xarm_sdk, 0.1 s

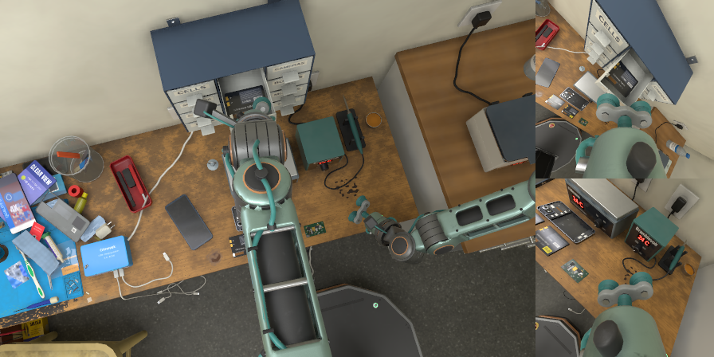R 502 -52 112, 70 32 -64, 68 -57 46, 40. L 668 181 550, 56 -7 -83, 43 -82 37, 40. Camera 395 223 1281, 21 -5 -98, -25 -97 0
right.set_servo_cartesian([502.4, -51.5, 111.8, 144.3, -38.0, 74.0])
right.set_gripper_position(850)
left.set_servo_cartesian([667.7, 180.7, 549.7, 156.2, -25.2, 38.4])
left.set_gripper_position(850)

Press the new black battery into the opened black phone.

right.set_servo_cartesian([502.3, -51.6, 112.2, 144.2, -38.0, 74.0])
left.set_servo_cartesian([615.6, 181.0, 542.5, 151.5, -30.3, 40.6])
